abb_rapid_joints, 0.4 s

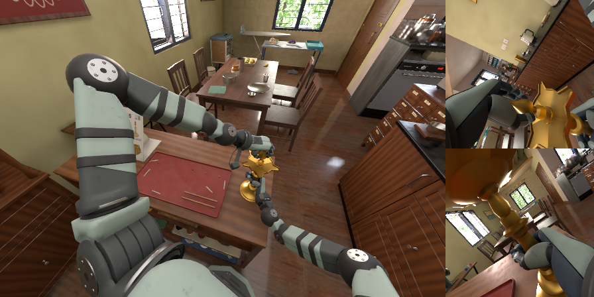R joints 62 5 54 71 -52 25 -19, 524 161 955, 17 98 -2, 99 -17 2, 0, tips 12 40 102, 17 43 106, 4 37 103, -10 38 102. L joints 147 35 20 122 -5 8 -71, 519 117 1125, 37 -12 -92, -55 77 -32, 23, tips 13 -18 105, 20 -54 106, 6 -53 105, -8 -36 47. Torso joints 815. Base. Head 33 46. Camera 123 45 1549, 58 37 -72, 54 -84 0
T_ROB_R: MoveAbsJ [62.3,5.0,53.7,71.2,-51.8,25.3,-18.5], vmax, fine, tool0;
T_ROB_R: g_MoveTo 0.0;
T_ROB_R: Set_thumb [12.5,40.0,101.5];
T_ROB_R: Set_index [17.3,43.3,105.7];
T_ROB_R: Set_middle [3.8,37.1,103.2];
T_ROB_R: Set_ring [-10.2,38.4,102.4];
T_ROB_L: MoveAbsJ [146.5,35.0,20.4,121.8,-4.9,7.5,-71.2], vmax, fine, tool0;
T_ROB_L: g_MoveTo 23.3;
T_ROB_L: Set_thumb [13.3,-17.7,104.7];
T_ROB_L: Set_index [20.4,-54.0,105.6];
T_ROB_L: Set_middle [5.8,-53.2,105.5];
T_ROB_L: Set_ring [-8.2,-35.8,46.5];
Set_torso [814.8];
Set_base [0.0,0.0,0.0];
Set_head [32.6,46.0];

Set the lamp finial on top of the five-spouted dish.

T_ROB_R: MoveAbsJ [62.2,5.0,53.7,71.1,-51.8,25.2,-18.4], vmax, fine, tool0;
T_ROB_R: Set_thumb [14.8,53.4,94.8];
T_ROB_R: Set_index [16.0,28.5,98.8];
T_ROB_R: Set_middle [3.5,35.0,102.0];
T_ROB_R: Set_ring [-10.2,38.3,102.4];
T_ROB_L: MoveAbsJ [145.9,34.9,20.4,121.9,-5.2,8.0,-71.6], vmax, fine, tool0;
T_ROB_L: g_MoveTo 8.8;
T_ROB_L: Set_thumb [14.6,-34.8,100.6];
T_ROB_L: Set_index [19.0,-45.9,103.3];
T_ROB_L: Set_middle [5.2,-45.1,102.3];
T_ROB_L: Set_ring [-8.2,-35.4,46.9];
Set_base [-0.1,0.1,0.0];
